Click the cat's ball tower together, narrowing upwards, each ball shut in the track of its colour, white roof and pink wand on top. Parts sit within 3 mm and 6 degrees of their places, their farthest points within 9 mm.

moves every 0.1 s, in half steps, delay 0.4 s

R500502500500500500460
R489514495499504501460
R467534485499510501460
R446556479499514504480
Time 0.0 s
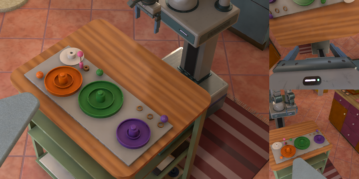C550 R523827611501600500436501577110e563724674

R431568474497518506500
R428572471497520506500
R425572468496520507500
R425574468496520507500
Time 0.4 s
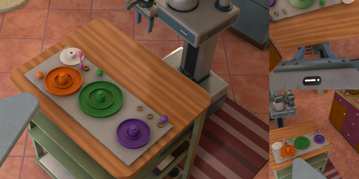C550 R519831610500600499439501579051e561725672

R427572470496520507500
R428572471496522507500
R428572471496520507500
R431572471496520507500
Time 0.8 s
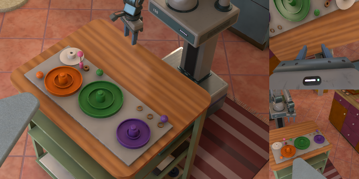C550 R503846604495600498451499587051e549730658

R433570470496520507500
R440566471497520506500
R451562473497516506500
R472550480497510506500
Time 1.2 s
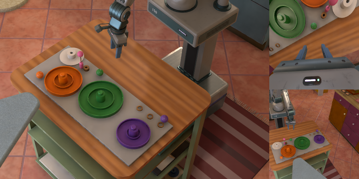C550 R487860599491600497464500593051e538739645

R500534486
R510518493
R503512500
hold
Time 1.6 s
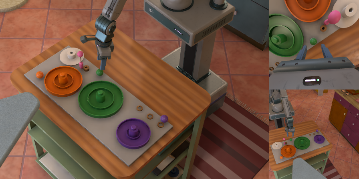C550 R471875594488599496476501597051e530749634

hold
hold
hold
R508500497501500501500
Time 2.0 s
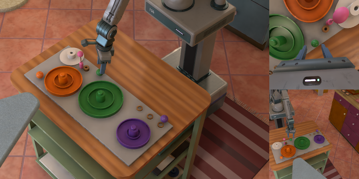C550 R472878593486599496476501597051e529753631

hold
hold
hold
hold
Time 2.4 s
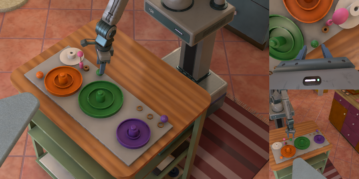C550 R472878593486599496477501597051e529753631

R507502498
R510504498
hold
hold
hold
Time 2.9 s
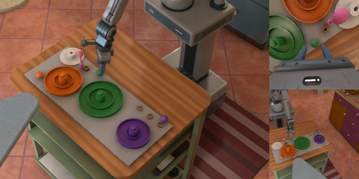C550 R472878593486599496477500597051e529753631

R497526500
R494546500
R496550502
R501534499
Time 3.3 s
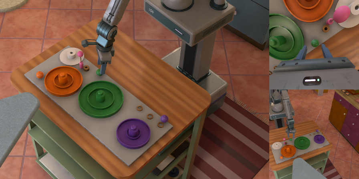C550 R472878593486599496477500597051e530753630

R504518498
hold
hold
R503500500500500500478
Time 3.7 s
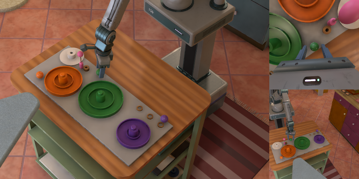C550 R471886593486599497477500597051e527757628

hold
R504502498
hold
hold
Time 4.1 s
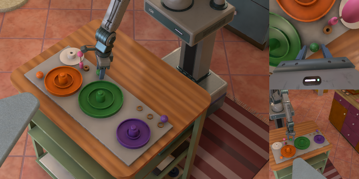C550 R471887593486599496477500597051e526758627

R504502498500500500496
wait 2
R503472500501500501500
R507446496
R522440474501498501500
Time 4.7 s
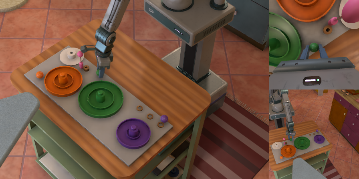C550 R471887593487599496477500597032e526758627

R542460449
R556482426
R564498417500498500500
R565506416500496500500
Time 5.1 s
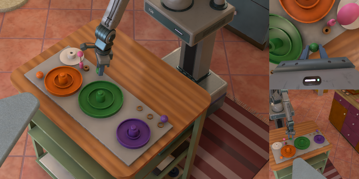C550 R471881593486599496477500597032e528755629

R565508416500496500500
R560510425
R552512433500498500500
R533518459
